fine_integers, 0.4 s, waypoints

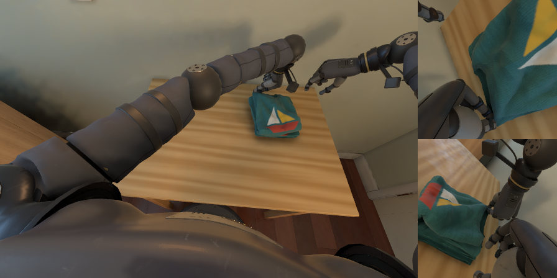R 643 -278 918, 15 8 -99, 4 100 9, 25, tips 15 19 124, 15 75 125, 7 43 74, -10 40 66, -22 39 59. L 651 -77 866, 8 62 -78, -49 71 51, 0, tips 14 -40 125, 17 -52 126, 6 -45 63, -10 -43 56, -22 -41 51. Camera 115 14 1341, 48 11 -87, 22 -98 0
64259,-27820,91801,704,29932,1302,2475,1481,1910,12425,1470,7455,12511,652,4315,7420,-976,3997,6582,-2170,3947,5902,65076,-7682,86642,-6590,26848,8972,0,1431,-3980,12510,1664,-5202,12578,629,-4473,6298,-1024,-4315,5604,-2196,-4146,5086

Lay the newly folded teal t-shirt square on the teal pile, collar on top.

64245,-27796,91764,706,29931,1303,2457,1455,1890,12433,1452,7497,12517,651,4323,7438,-979,3989,6581,-2130,3964,5856,65121,-7760,86403,-6628,26799,8812,0,2172,-8316,9987,2591,-1069,9843,629,-4476,6291,-1074,-4268,5554,-2132,-4079,5156
